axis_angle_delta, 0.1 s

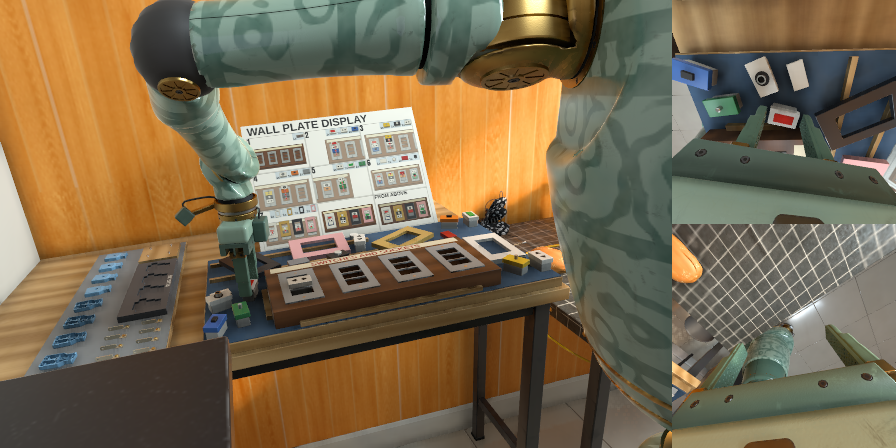R 465 -242 113, 0 0 -100, 0 -100 0, 110. L 258 615 50, 0 1 -100, 99 10 0, 48. Base. Camera -437 348 408, 93 14 -34, 12 -99 -8

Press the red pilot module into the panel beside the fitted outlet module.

right position: 0.0 0.0 0.0
left position: 0.0 -0.1 0.0; gripper: 2.7
base: 0.0 0.0 0.0
